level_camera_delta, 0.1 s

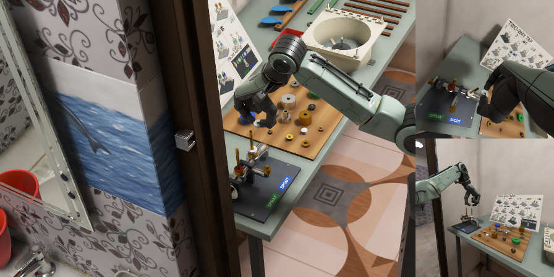R 4 1179 1289, 11 99 -10, -71 15 69, 7, tips 22 36 129, 24 72 130, 8 53 82, -13 49 72. Camera 1347, -7 68 73, 99 10 0

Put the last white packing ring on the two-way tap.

R466498463499485501493t501503499i501498499m500500500r500500501
